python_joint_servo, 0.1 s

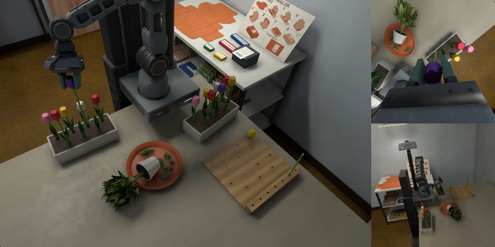R joints 92 -9 116 22 62 -67, 106 -359 405, 32 -21 -92, -56 -83 0, 34. Torso joints 516. Base. Camera 895 -476 1058, -49 41 -77, 59 81 5
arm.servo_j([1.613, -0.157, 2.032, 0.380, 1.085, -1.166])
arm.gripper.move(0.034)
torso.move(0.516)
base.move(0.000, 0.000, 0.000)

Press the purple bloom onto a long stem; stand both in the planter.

arm.servo_j([1.672, -0.097, 1.959, 0.377, 1.114, -1.213])
arm.gripper.move(0.028)
